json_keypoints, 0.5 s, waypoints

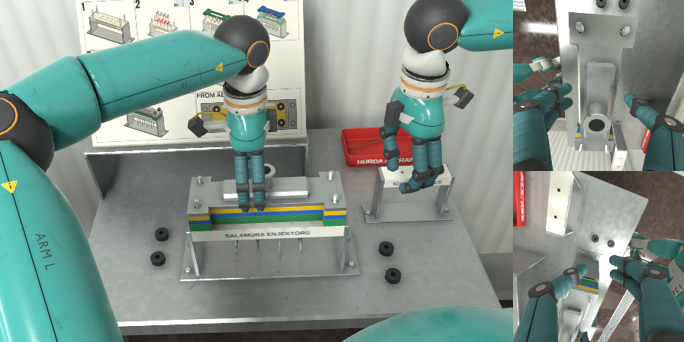R 395 -206 211, 0 1 -100, -100 0 0, 31, tips 0 -25 145, 12 23 147, -12 24 146. L 490 4 190, 0 0 -100, 94 -34 0, 76, tips 0 47 145, 12 -46 147, -12 -46 147. Base. Camera -24 165 692, 71 -24 -66, -36 -93 -5
{"right": {"points": [394.7, -207.5, 330.9, 420.1, -206.1, 210.9, 369.2, -206.1, 210.9], "thumb": [0.0, -24.5, 145.4], "index": [11.5, 23.2, 146.8], "middle": [-11.5, 23.8, 146.4]}, "left": {"points": [489.9, 3.5, 309.6, 535.0, -12.5, 189.6, 445.1, 19.7, 189.6], "thumb": [0.0, 46.5, 145.4], "index": [11.5, -46.0, 146.9], "middle": [-11.5, -46.1, 146.9]}, "base": [0.0, 0.0, 0.000]}

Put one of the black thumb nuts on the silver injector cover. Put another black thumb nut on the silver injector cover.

{"right": {"points": [400.1, -209.0, 267.8, 418.6, -191.7, 147.8, 380.8, -225.7, 147.8], "thumb": [0.0, -24.6, 145.4], "index": [11.5, 23.3, 146.7], "middle": [-11.5, 23.9, 146.4]}, "left": {"points": [534.7, 125.2, 324.6, 580.1, 107.9, 204.8, 490.2, 142.1, 204.4], "thumb": [0.0, 46.9, 145.3], "index": [11.5, -46.9, 146.8], "middle": [-11.5, -45.7, 146.9]}, "base": [0.1, -0.3, 0.000]}
